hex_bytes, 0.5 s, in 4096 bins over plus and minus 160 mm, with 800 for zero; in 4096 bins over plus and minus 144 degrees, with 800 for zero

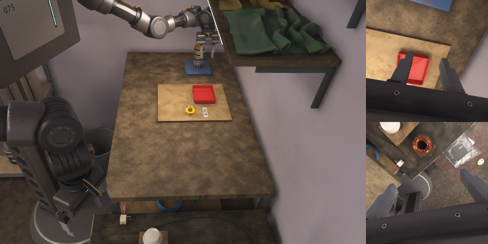R -208 645 365, 0 100 0, -42 0 -91, 110. L 155 749 1327, 6 100 -2, 100 -5 7, 46. Base. Camera 929, 3 68 73, 100 -4 0

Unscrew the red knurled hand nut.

8007FC7FF800800800000DAD77267D81D7FF96C959800800800
